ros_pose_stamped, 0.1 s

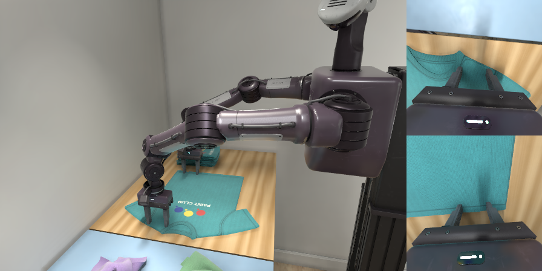R 635 -212 15, 0 0 -100, 100 9 0, 56. L 600 175 14, 0 0 -100, 100 9 0, 55. Base. Camera 165 847 610, 33 -88 -34, -94 -34 -3
right_pose: {position: {x: 0.6348, y: -0.2121, z: 0.0147}, orientation: {x: 0.676, y: 0.737, z: 0.002, w: 0.001}}
right_gripper: {position: 0.0557}
left_pose: {position: {x: 0.6003, y: 0.1751, z: 0.0144}, orientation: {x: 0.676, y: 0.737, z: 0.000, w: 0.002}}
left_gripper: {position: 0.0555}
base: {forward: 0.0000, left: 0.0000, turn_left: 0.000}

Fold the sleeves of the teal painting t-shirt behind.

right_pose: {position: {x: 0.6347, y: -0.2120, z: 0.0116}, orientation: {x: 0.676, y: 0.737, z: 0.001, w: 0.001}}
left_pose: {position: {x: 0.6003, y: 0.1752, z: 0.0106}, orientation: {x: 0.676, y: 0.737, z: -0.001, w: 0.001}}
left_gripper: {position: 0.0556}
